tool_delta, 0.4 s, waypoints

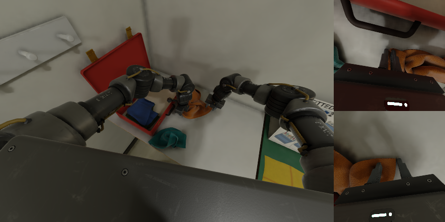R 320 690 461, 3 99 15, 87 5 -50, 43. L 99 690 412, 3 100 4, 50 -5 86, 8. Base. Head 10 58. Camera 1506, 0 85 53, 100 0 0

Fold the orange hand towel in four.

R501497502500500500490 L501500502500500500501 B500500500
